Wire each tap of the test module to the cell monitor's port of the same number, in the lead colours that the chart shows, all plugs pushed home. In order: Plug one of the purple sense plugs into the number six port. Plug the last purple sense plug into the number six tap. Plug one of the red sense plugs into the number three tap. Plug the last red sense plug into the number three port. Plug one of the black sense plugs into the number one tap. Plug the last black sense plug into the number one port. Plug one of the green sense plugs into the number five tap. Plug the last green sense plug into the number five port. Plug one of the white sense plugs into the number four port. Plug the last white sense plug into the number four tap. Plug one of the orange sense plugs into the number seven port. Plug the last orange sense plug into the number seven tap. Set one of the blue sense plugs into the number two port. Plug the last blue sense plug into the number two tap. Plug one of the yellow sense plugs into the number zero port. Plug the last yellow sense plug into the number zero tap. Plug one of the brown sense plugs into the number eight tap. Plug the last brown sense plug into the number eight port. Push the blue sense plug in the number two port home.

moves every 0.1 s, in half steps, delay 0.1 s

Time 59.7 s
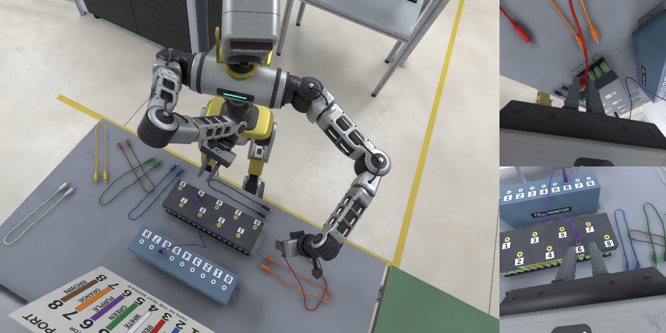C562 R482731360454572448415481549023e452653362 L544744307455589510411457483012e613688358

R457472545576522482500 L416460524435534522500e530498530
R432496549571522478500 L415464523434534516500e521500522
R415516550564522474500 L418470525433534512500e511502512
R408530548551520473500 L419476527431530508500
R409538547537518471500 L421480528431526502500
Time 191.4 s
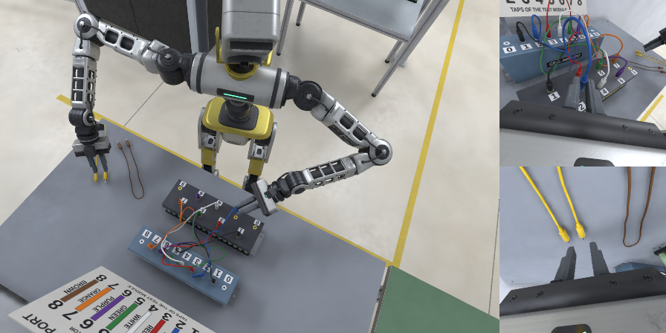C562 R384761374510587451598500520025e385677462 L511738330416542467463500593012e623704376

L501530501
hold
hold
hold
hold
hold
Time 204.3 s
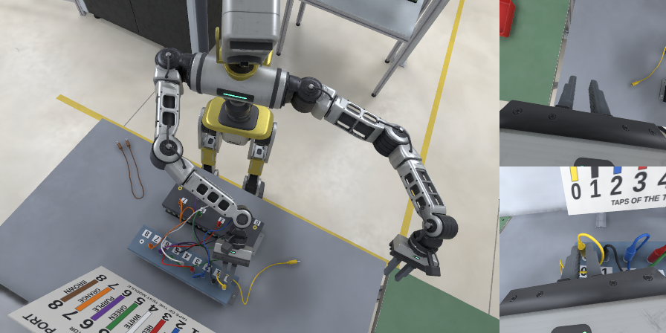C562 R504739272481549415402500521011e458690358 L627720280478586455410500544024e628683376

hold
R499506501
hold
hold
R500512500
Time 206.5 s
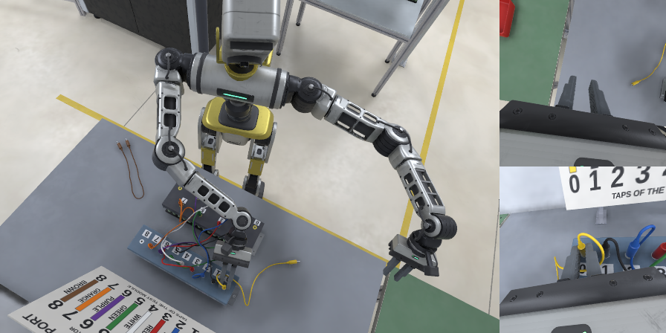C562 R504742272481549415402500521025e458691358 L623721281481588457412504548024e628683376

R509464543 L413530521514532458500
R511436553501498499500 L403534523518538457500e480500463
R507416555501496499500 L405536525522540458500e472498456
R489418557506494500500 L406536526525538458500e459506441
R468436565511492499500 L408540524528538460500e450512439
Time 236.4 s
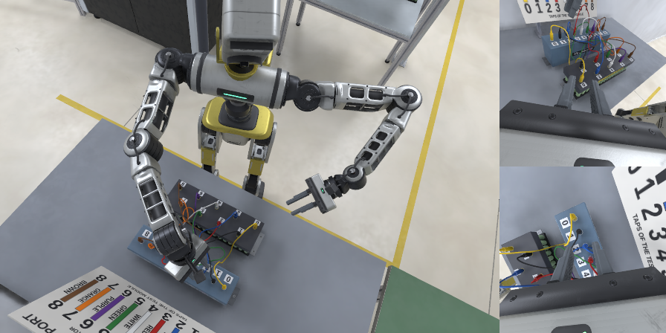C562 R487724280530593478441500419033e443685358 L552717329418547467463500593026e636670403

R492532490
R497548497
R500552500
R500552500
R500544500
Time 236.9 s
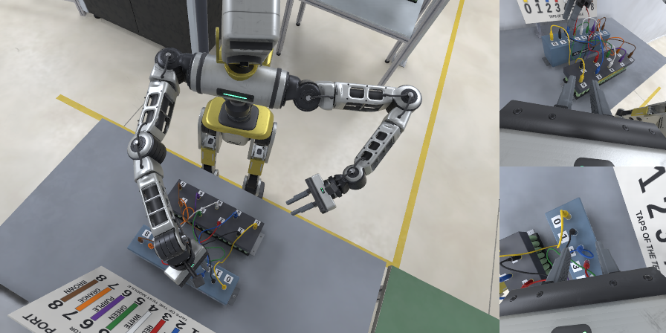C562 R486735279530593478441500419044e444690358 L552717329418547467463500593026e636670403

R501536501500500500490
R504522504
R506512508500500500489
R506504508
R505500507
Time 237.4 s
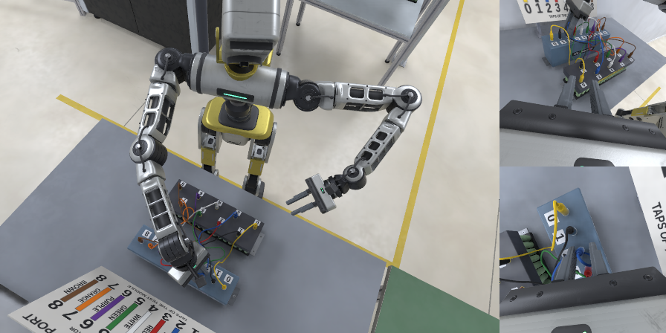C562 R487742280530593478441500419023e444693359 L552717329418547467463500593026e636670403

hold
hold
R500500500501500499477
hold
hold
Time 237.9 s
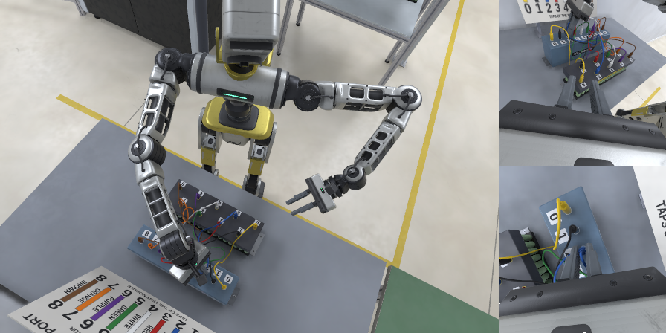C562 R488742280530593478441500419012e443693359 L552717329418547467463500593026e636670403

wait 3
R501496501
R501492501500502500500
R500490500499508499500
R500486500499516499500
R500488500499526499500
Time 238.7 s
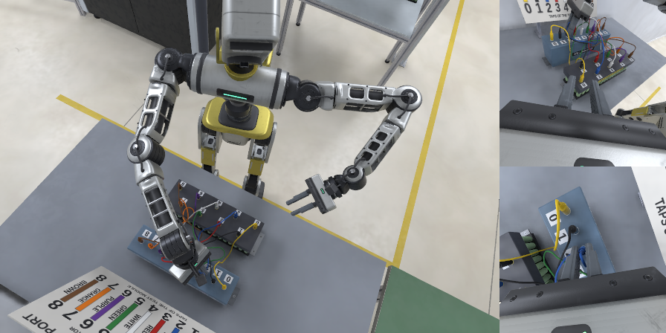C562 R488742280529593477437500422011e442694359 L552717328418547468463500593026e636670403

R500492500500532500500
R500498500500534500500
R500500500500536500500
R500502500500536500500
R500502500500536500500
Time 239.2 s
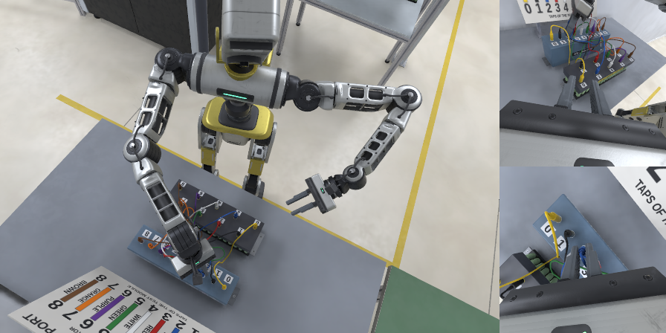C562 R487740280520593468416500446011e440694360 L552717329418547467463500593026e636670403

R500502500500536500500
R500502500501536499500
R500502500501536499500
R500502500500536500500
R500502500500536500500
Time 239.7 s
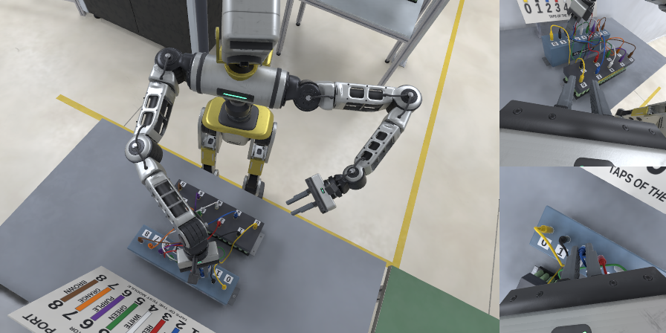C562 R487740280508593464403500478011e441693359 L552717329418547467463500593026e636670403

R500500500500536500500
R500500500500536500500
R500500500500534500500
R500500500501534499500
R500502500500536497500
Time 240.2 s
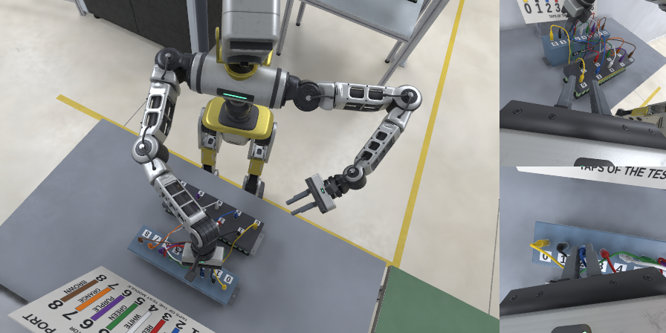C562 R487740280494593463401500515011e447692358 L552717329418547467463500593026e636670403

R500502500499536499500
R500500500500534500500
R500500500500520500500
R500500500500506500500
hold
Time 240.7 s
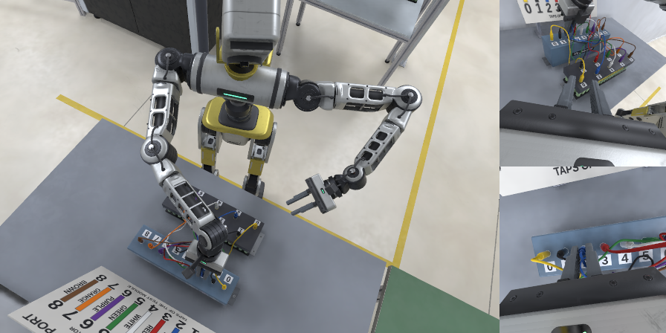C562 R487740280486593465408500538011e452691358 L552717329418547467463500593026e636670403

hold
R500506500
R500510500
R500516500
R500518500
R500518500
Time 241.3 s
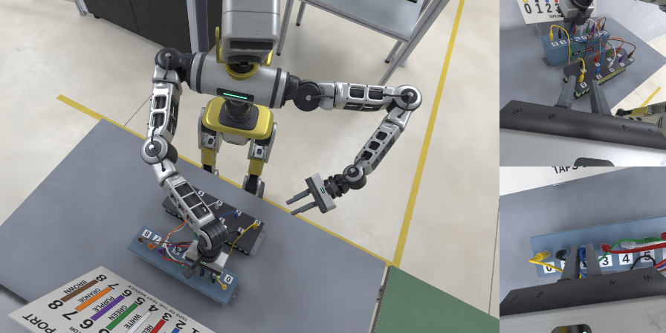C562 R487742280486593465408500538011e452692358 L552717329418547467463500593026e636670403

R500522500
R500522500
R500520500
R500516500
hold
hold
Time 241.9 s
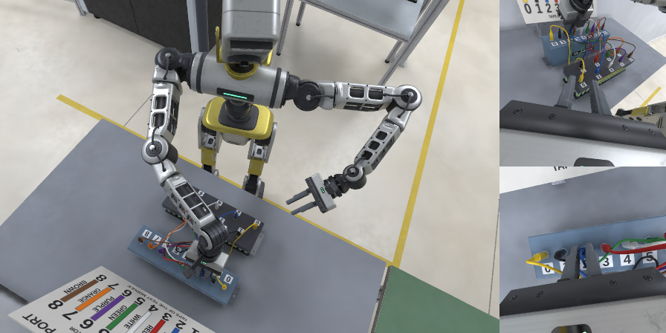C562 R487743280485592464408500538011e453692358 L552717329418547467463500593026e636670403

hold
R500508500
R500500500
R500498500
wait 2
R500498500500500500514
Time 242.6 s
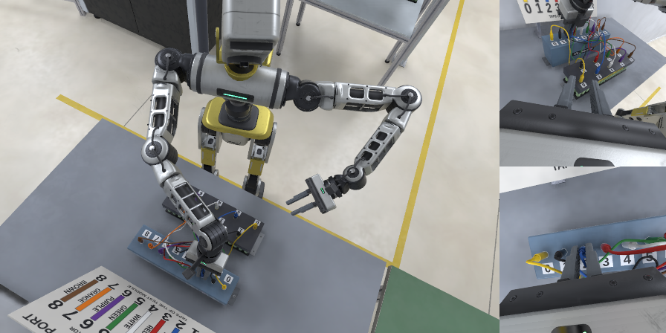C562 R487743280486593465408500538011e452692358 L552717329418547467463500593026e636670403

R501496501500500500511
R506474508500498497500
R512450516497496492500
R522426520488488478500
R532412524479478467517e416504513
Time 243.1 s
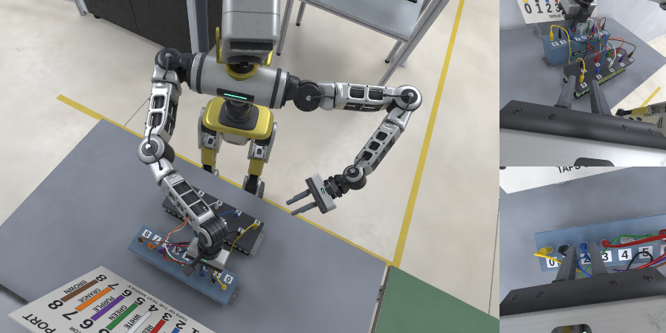C562 R489735283492592463407506535023e444690358 L552717328418547467463500593026e636670403

R539416538471478463500e413522521
R544428553466480463521
R544434567459488474500
R542438581455500487500
R535448586458514508500
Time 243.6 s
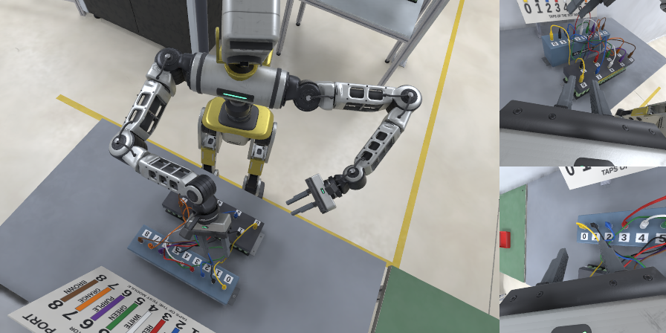C562 R499715295523576439409538513055e427695363 L552717329418547468463500593026e636670403

R527458584466530529500e550462475
R521468575474538544500e589412462
R515480570480542552500e614382466 Le499498499
R508504556487538547500e615402483
R506526541492528539500e595438497
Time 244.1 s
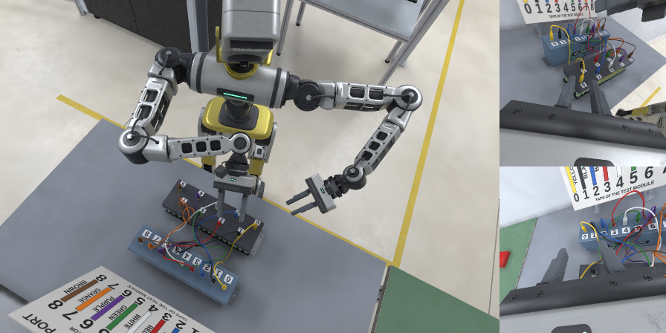C562 R507705318481553417406513530055e448675357 L552717329418547468463500593026e636670403

R501538523497516524500e565466502
R499542507499508510500e533482503
R499528501
R500510500
hold
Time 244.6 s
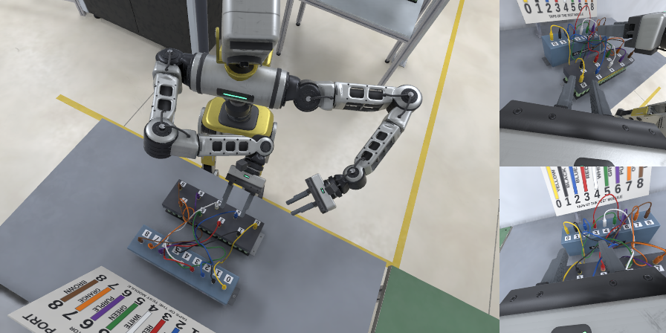C562 R507713323464546419409500541055e457670358 L552717329418547467463500593026e636669403

R500500500
R500498500
R497480506e497476503
R495460512e500450508
R495442517e498432514
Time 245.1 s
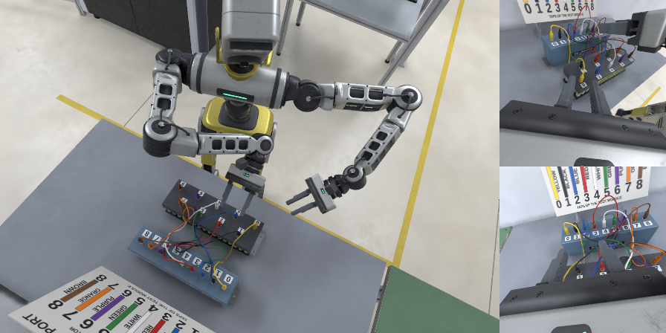C562 R506709324464546419408500540055e457665358 L552717329418547467463500593026e636669403

R494434519e497422521
R494442516e500428524
R495458512e500444521
R499478507e502470513
hold
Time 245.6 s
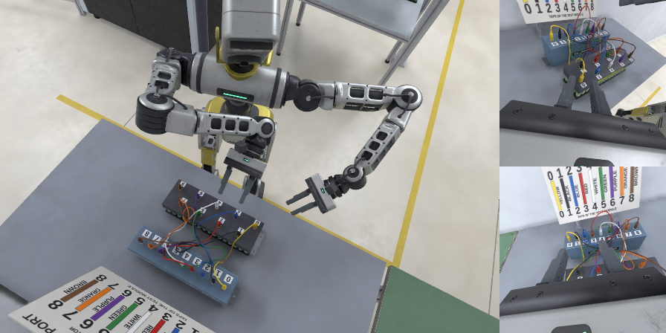C562 R505696328464547419408500540055e456649364 L552717329418547467463500593026e636669403

hold
hold
hold
hold
hold
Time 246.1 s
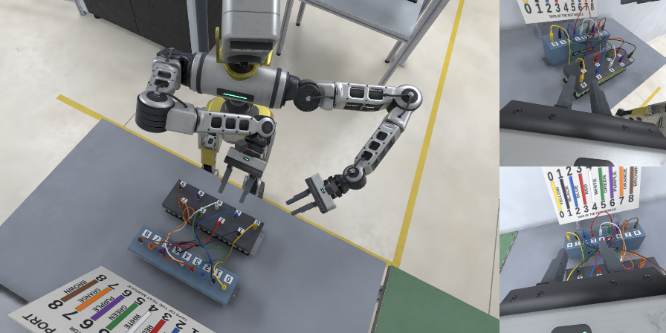C562 R505696328464547419409500540055e456649364 L552717329418547467463500593026e636669403

hold
hold
hold
hold
hold
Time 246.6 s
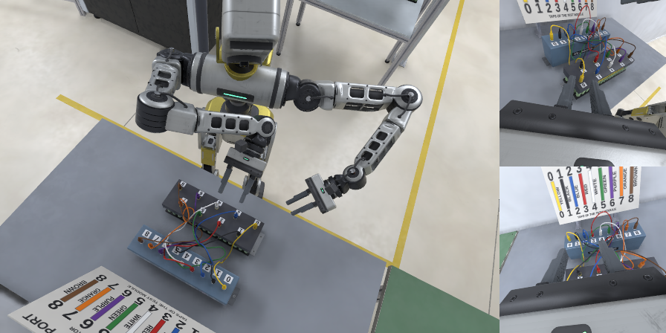C562 R505696328464547419409500540055e456649364 L552717329418547467463500593026e636669403

done
